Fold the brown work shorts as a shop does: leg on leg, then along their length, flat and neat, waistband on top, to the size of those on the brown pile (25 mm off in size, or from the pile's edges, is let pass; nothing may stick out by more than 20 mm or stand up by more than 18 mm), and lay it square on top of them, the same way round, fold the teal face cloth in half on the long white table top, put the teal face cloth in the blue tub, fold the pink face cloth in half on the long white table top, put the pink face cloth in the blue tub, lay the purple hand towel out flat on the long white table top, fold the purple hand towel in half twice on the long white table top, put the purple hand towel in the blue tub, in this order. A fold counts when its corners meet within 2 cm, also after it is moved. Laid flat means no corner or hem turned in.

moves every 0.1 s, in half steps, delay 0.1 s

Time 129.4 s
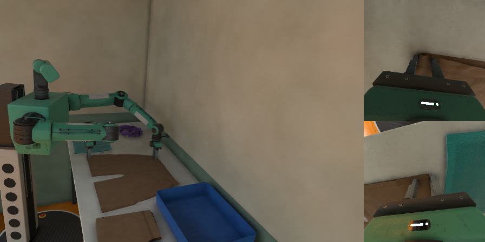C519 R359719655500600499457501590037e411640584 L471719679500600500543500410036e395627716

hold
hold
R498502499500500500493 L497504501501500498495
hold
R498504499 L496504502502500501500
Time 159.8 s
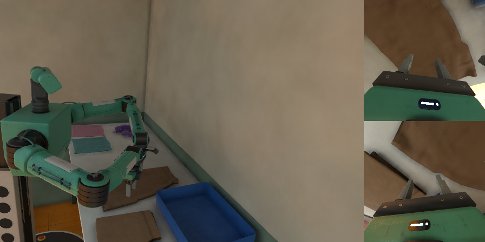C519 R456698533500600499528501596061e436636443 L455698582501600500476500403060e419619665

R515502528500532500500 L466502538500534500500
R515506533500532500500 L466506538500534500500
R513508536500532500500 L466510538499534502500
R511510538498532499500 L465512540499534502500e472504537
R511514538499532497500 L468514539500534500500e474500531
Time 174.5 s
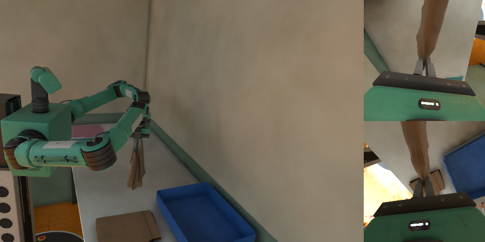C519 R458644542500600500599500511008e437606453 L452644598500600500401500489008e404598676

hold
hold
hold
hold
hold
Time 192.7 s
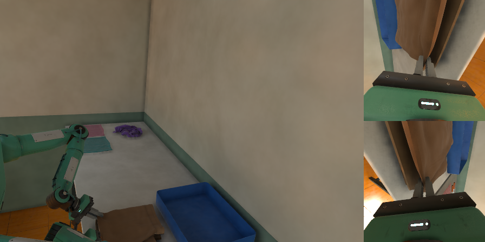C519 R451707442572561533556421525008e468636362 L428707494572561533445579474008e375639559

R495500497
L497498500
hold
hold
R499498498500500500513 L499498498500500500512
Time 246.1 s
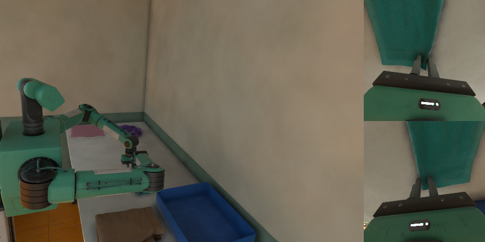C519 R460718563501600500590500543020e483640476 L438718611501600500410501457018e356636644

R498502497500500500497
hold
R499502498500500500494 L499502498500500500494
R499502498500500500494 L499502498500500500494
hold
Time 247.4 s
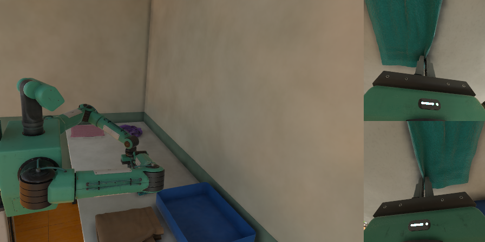C519 R460718563501600500590499543005e483640476 L438718611500600500410500457004e356636644

R502484499 L502484499
R504472499 L503470500
R504460499500498503500 L503458500
R504450499 L504450499
R506448501 L507448499
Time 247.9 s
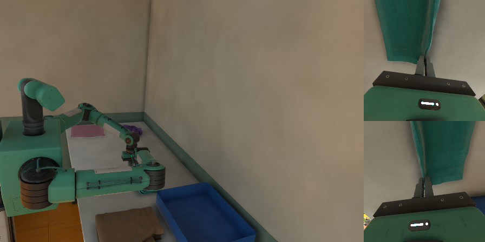C519 R462710564500600500590500543005e483636475 L439710612500600500410500457004e355634644

R507448502 L507448499
R508450501 L507448499
R510450500 L509448498e510476497
R510448497 L510448497
R512448496 L512448496
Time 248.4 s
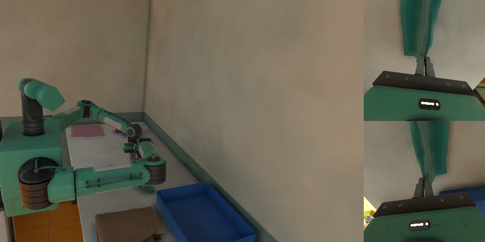C519 R464697564500600500590500543005e484629474 L442696612500600500410500457004e356628644

R512450496 L512450496
R514450495 L514450495
R515450493 L514450495
R515452493 L515452493
R512460493 L515456493
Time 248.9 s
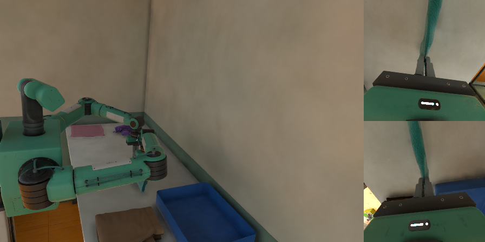C519 R468683564499600500590501543005e484623472 L445683611500600500410500457004e359624643

R509468493 L511468494
R506476495 L506476495
R503486498 L502486496
hold
hold
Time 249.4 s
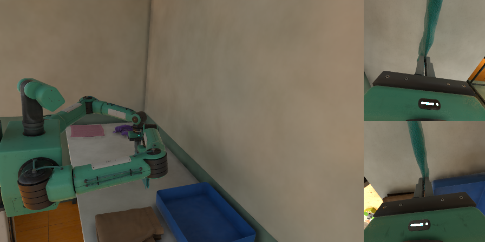C519 R470678563499600500590501543005e484620471 L447678610500600500410500457004e361622643

R499500496
hold
hold
hold
hold
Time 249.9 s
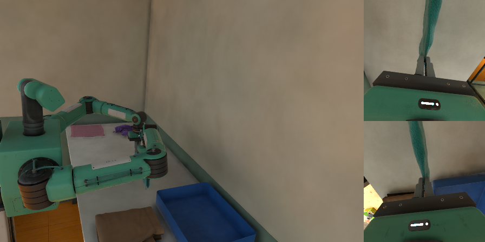C519 R470678563499600500590501543005e484620471 L447678610500600500410500457004e361622643

R499500496
hold
hold
hold
hold
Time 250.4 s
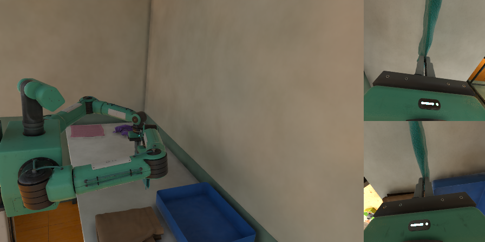C519 R470679563499600500590501543005e484620471 L447678610500600500410500457004e361622643

hold
hold
hold
hold
hold
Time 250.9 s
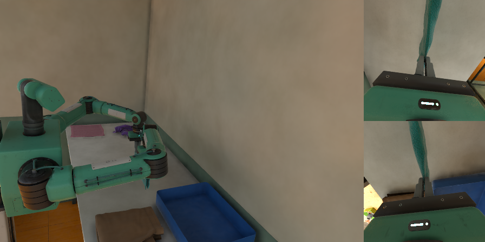C519 R470679563499600500590501543005e484620471 L447678610500600500410500457004e361622643

hold
hold
hold
hold
hold
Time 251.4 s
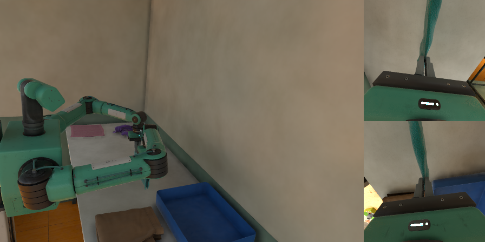C519 R470679563499600500590501543005e484620471 L447678610500600500410500457004e361622643

hold
hold
R508490497500500497500 L508490497
R519480495 L519480495502500499500
R531470494502500496500 L531470494504500495500e528482491
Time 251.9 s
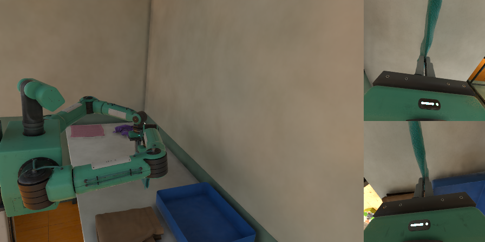C519 R472677563501600500590499543005e484619470 L449676610501600500410501457004e363621642

R539462492505500494500 L541464491505500494500
R547456492504500492500 L547458489504500492500
R551458488504500492500 L551458488504500492500
R551460488505500491500 L551462488504500492500
R552466485505500491500 L553468484504500492500
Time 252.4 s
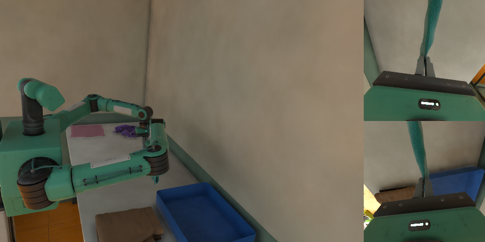C519 R485666561507600504590492543005e485614465 L462667608507600504410508457004e372616639

R551474484503500490500 L552474482504500492500
R552480482503502490500 L551480481505500491500
R552486479504500492500 L551486478504500492500e541486478
R550490476504500492500 L552492475504500492500
R552494472504500492500 L552494472504500492500
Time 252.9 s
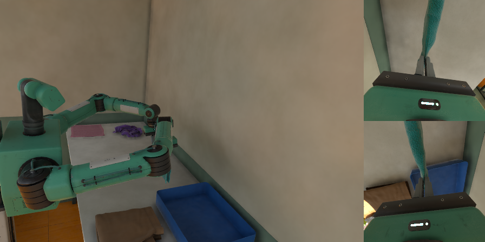C519 R499662556515599507589484542005e487611459 L477662603514599507411515458004e383613633

R552494469504500492500 L552494469504500492500
R553494467504500495500 L553494467502500493500
R553494467504500495500 L553494464502500493500
R553496464504500492500 L553494464504500492500
R553496464504500492500 L552496462504500492500
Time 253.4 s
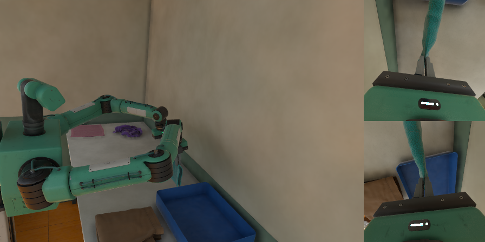C519 R514661548521597510588477542005e489612450 L492661595520598509412522458004e396613625

R553494461504500492500 L552496462504500492500e549498462
R553494461502500493500 L552496462504500492500e545492460
R553496461502500493500 L553496461504500492500
R553496464504500492500 L553496461504500492500
R553496464504500492500e503502475 L552496462502500493500
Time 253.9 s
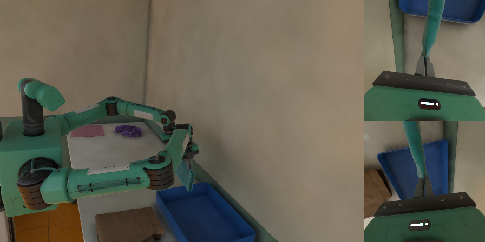C519 R529660537527596513586470541005e490613441 L507661585526596513413529459004e408612615

R552496462502500493500e502502476 L551496465502500493500
R551494465502500493500e501506479 L551496465504500492500
R551498465504500492500e504510482 L551498465504500492500
R553500464504500492500e502508480 L553500464504500492500
R556502461505500494500e504512482 L556502461504500492500
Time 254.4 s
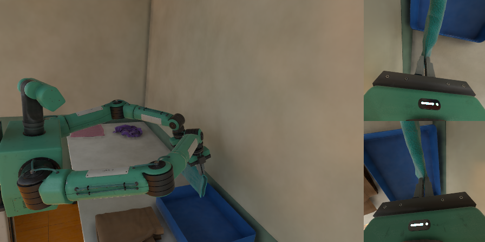C519 R544660528533593515584464540005e491614433 L522661576531594515415534460004e419613602

R561502461504500492500 L558504457504500492500
R559506459504500492500 L559506459504500492500
R558510460504500492500 L558510460504500492500
R557512463504502492500 L556514461503500490500
R549514469502500493500 L550514466503500490500
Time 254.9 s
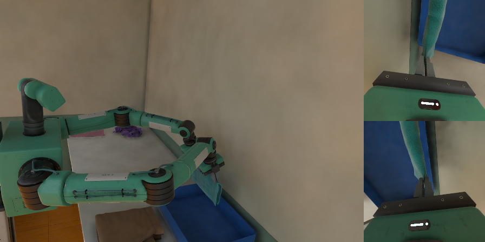C519 R561663517538591518582458539005e491618427 L539664564537591518418541461004e430617583

R544516476502500493500 L543516474504500492500
R536518485504500492500 L533520484504500492500
R527522492504500492500 L527522492504500492500
R519532498502500493500 L519534498502500493500
R514542502 L514544502501500494500
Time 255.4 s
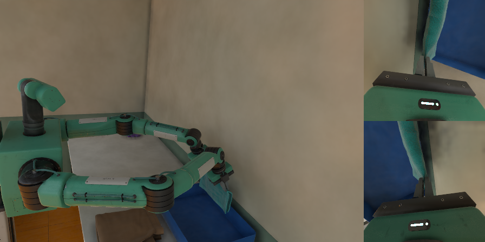C519 R571670512543588521579452538005e492622426 L549671560542588521420547462004e435623571

R511552504502500496500 L511552504502500496500
R508554504 L507554502502500496500e507534479
R504546502 L503544500e504524482
R501530502500500497500 L498530501500500497500
R498514501 L497512502
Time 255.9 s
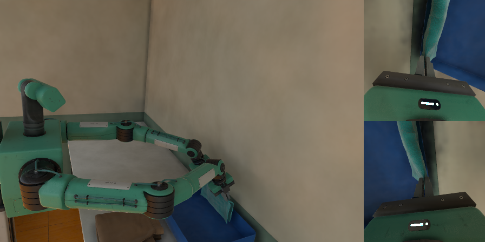C519 R574682513545587521578450537005e492628427 L552683561544587521421549462004e436629569

hold
hold
hold
hold
hold
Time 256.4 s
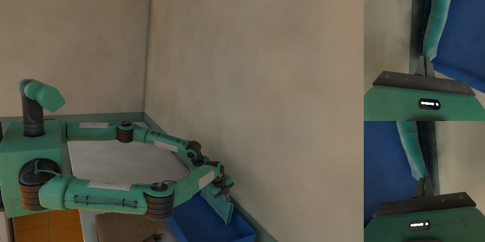C519 R574684513545587521578450537005e492630427 L552684561544587521422549462004e436630569

R495496504 L494498502
R494494505 L491498505
hold
hold
hold
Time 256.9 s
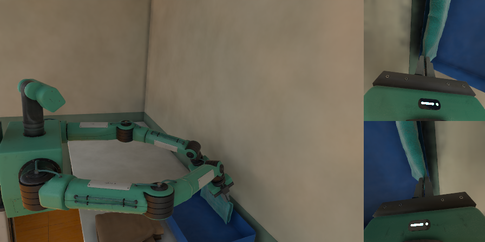C519 R573683514545587521578450537005e492629427 L551684561544587521422549462004e436630570

hold
hold
hold
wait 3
R496502501 L494502499
R496510501 L496508498
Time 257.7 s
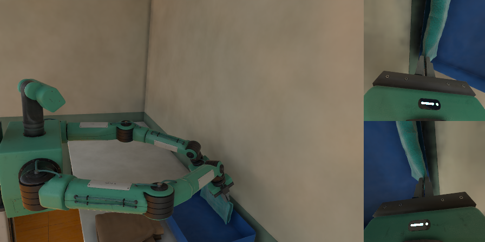C519 R573683513545587521578450537005e492630427 L551684561544587521422549462004e436630570

R497518500 L496514498
R497522500 L492518496500500497500
R492524499 L488520494
R486522498e500508500 L485520497e499506506
R481520492e501506494 L478518494
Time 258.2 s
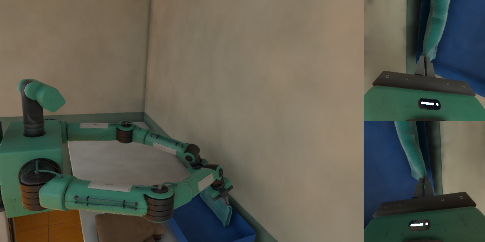C519 R573690513545587521578450537005e492632426 L550690560545587522422550463004e435632572

R474516490e499506486 L473518491
R470518488501500502500 L470518488
R473516488 L473516491
R474518490 L473516491
R473516488 L473518491
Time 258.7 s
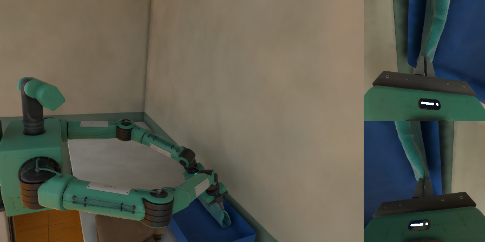C519 R567695510545587522578450537005e492633420 L544695557545586522422550463004e433631579

R471516489 L471516489
R474516490 L473516488
R477516490 L475516491
R475518491502500499500 L475520491
R475520491 L475520491
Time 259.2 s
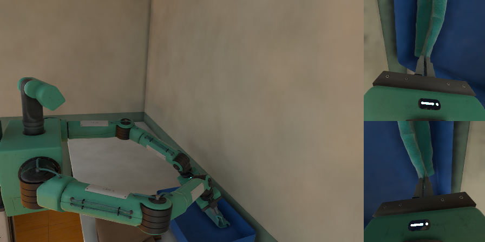C519 R560700507545587522578450537005e491635415 L538700554546586522422550463004e431632583

R477520490500500497500 L475520491502500499500
R475520491 L475520491
R475520491 L475522491e496508505
R478520492502500499500 L477520490500500497500e500502503
R478520492e497508490 L478520492e498508501
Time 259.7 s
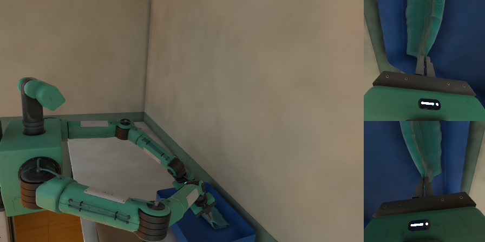C519 R554707505546586522578449537005e490638410 L532707552546586522422551463004e430633586

R477518490500500497500 L477518493
R477518490 L477520493
R478522492 L477522493502500499500
R482516494502500499500 L481516492
R484512495 L485512494500500497500
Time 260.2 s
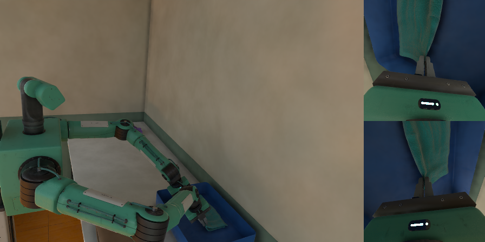C519 R549713502547585523577448536005e489640407 L526713549547585523423552463004e429635588

R486508495 L489508496
L492502499
hold
hold
hold
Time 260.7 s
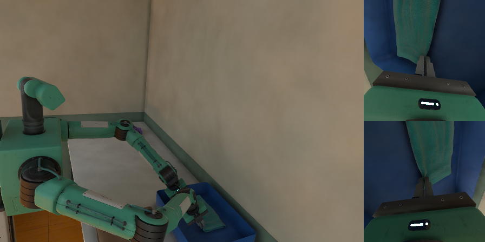C519 R548715501547585523577448536005e489640406 L525714548548585523424553463004e429636588

hold
R497496500500500497500
L500498500
hold
R498498501
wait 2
R497496502500500500510 L497496502500500500510
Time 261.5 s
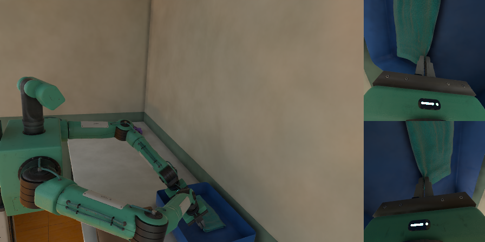C519 R548714501548585523577447536005e489640406 L525714548548585523423553463004e429636588

R497494502498500501520 L497494502500500500520
L497494502
R497492500 L496494501
L496492501
R494492499 L494492499
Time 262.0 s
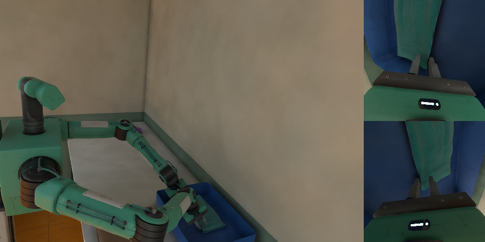C519 R548713501547585522577447537025e489640406 L525714548548585523423553463024e429635588

R488492497500500503500 L490492497498500501500
R482488494496500505504 L484490495496500505504
R481482492495500509500 L479482493496500511500
R482476494494500512500 L479476493495500514500
R486468495494500515500 L486468495494500515500
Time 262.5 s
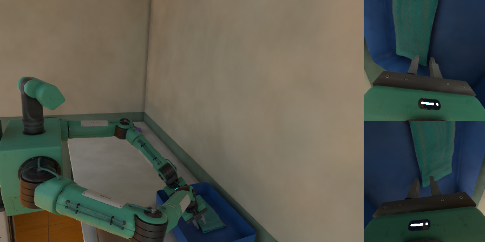C519 R544711500543588520580453538029e488637405 L522711547543588521421548462028e428633590

R490462497491500517500e503492510 L490462497492500516500e502484496
R492456499491500517500e509474521 L492458499491500517500e505484494
R492456499491500517504e507476515 L493456498491500517504e504486492
R496454501493500513500 L494456499494500515500
R496458501494500512500e504478522 L496458501494500512500e505494491
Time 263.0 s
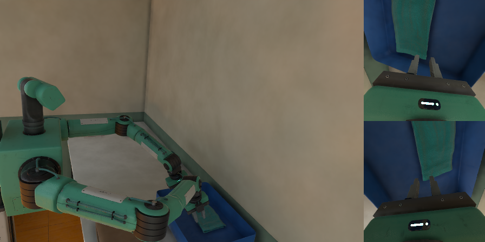C519 R542700499528595514586469541033e489632408 L520700546529595514414532459032e429628589

R500456503496500511500 L500458503495500509500e506488488
R504458505495500509500 L502458506495500509500
R506460508495500509500 L505458506496500511500
R507458509495500509500 L506458508496500511500
R507462509495500509500 L507462509496500508500
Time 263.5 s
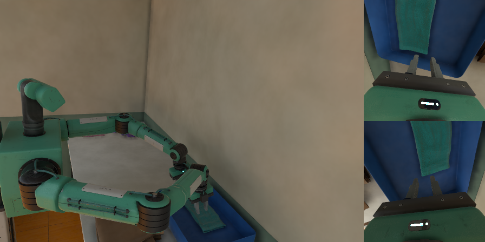C519 R543690500519598509588479542033e491627413 L521689547519598509412521458032e430625586

R507464509496500508500e506482534 L509466511496500508500
R506472508496500505500 L506474508496500505500
R505480506498500504500 L504482505498500504500
hold
L498494501
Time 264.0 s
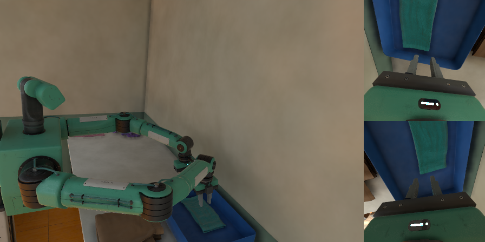C519 R546683502512599506589486543033e491624418 L523683549513599506411514458032e431623583

hold
hold
hold
hold
L497500502
hold
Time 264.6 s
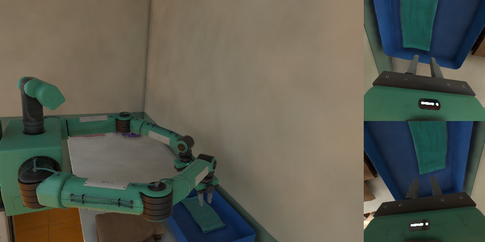C519 R546683502512599506589486543033e491624418 L523683549513599506411514458032e431623583

L497498502
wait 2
R503498488501500502500
R512500473505500504500
R520502454511500507500
R526504442515498509500
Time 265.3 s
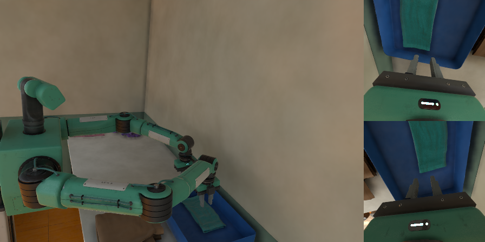C519 R548683498510599509590487542033e491625414 L523683549513599506411514458032e431623583

R531504433516498511500
R533504429516500511500
R532504427517500509500
R534502426517498509500
R534504426517498512500
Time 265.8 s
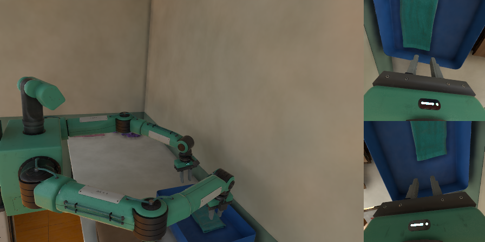C519 R557685479501597525590489541033e488631401 L523683549513599506411514458032e431623583

R533504429517498512500
R533504431516500511500
R529500437515500509500
R520500451512500506500
R513500467508500504500
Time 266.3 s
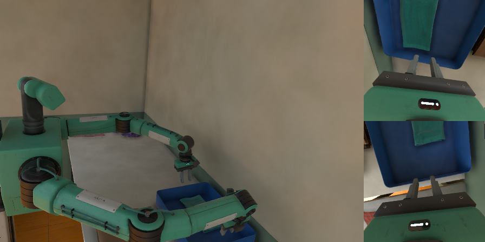C519 R567686460490592539591492541033e487635399 L523683549513599506411514458032e431623583

R505500484
hold
R497496502
hold
hold
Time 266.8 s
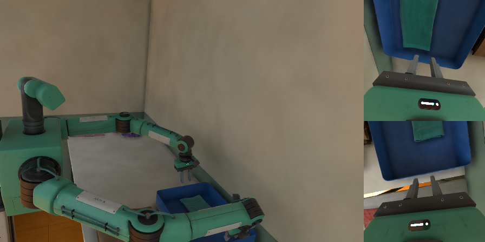C519 R568687457489590541591492541033e487636399 L523683549513599506411514458032e431623583

hold
B500502501
B500507503
B500515507
B500524511
B501532514
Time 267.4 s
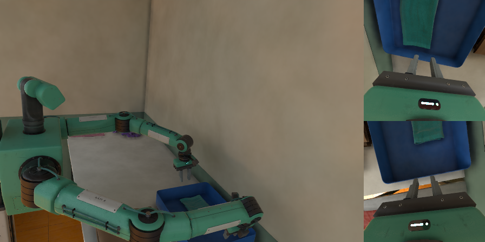C519 R567687463489590541590492542033e486635407 L521683555512599507411514456032e426623590

B501538517
B500545520
B499551523
B500556526
B500561528
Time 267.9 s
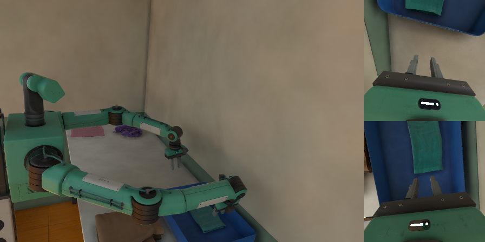C519 R557687501486590540587492549033e480635441 L504683589512599508415514450032e406623619

B500565530
B499567531
B499569532
B499571532
B499571532
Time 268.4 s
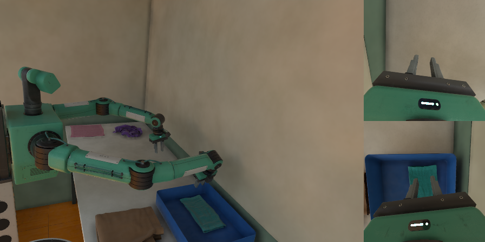C519 R536687557481590538581492559033e466635489 L473683639511599509421514440032e372623657

B499570532
B500568532
B500565530
B500561528
B500557526
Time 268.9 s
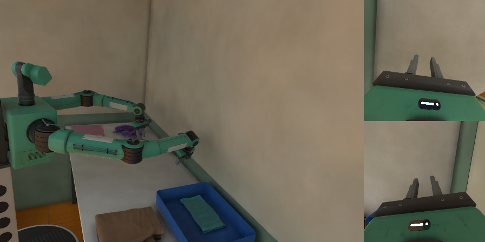C519 R508687612477591536573492568033e448636535 L436683685510599510429514431032e335623691

B500552524
B500546522
B500540519
B500533515
B500525511
